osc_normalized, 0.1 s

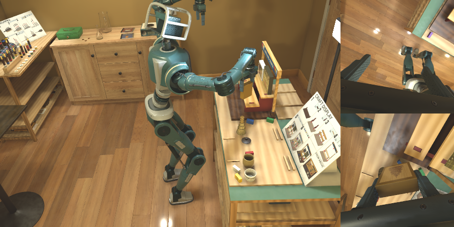R 414 -283 1075, -1 -1 -100, 93 37 -1, 69. L 332 334 1274, 0 0 -100, 0 -100 0, 110. Base. Camera -252 -1645 2014, 12 80 -59, 97 -21 -9

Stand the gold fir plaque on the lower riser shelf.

[0.057, 0.158, -0.004, -0.006, 0.003, 0.152, -0.12, 0.000, 0.000, 0.000, 0.000, 0.000, 0.000, -1.00, 0.000, 0.000, 0.000]
